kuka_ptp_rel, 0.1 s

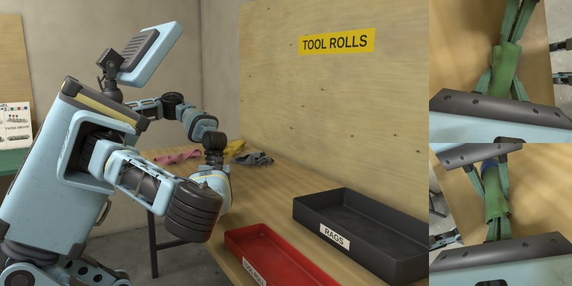R joints 98 70 -91 136 61 -31 9, 418 -144 19, 34 68 -65, 89 -45 0, 4. L joints 130 6 -110 91 111 -56 -39, 444 -86 18, -14 -28 -95, -90 44 1, 39. Torso joints 342. Base. Camera 11 -1136 501, 37 90 -24, 92 -39 -2

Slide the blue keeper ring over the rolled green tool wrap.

R: PTP_REL {A1 -0.02, A2 -0.29, A3 0.11, A4 -0.07, A5 -0.21, A6 -0.16, A7 0.31}
R: GRIP(6.9)
L: GRIP(39.0)
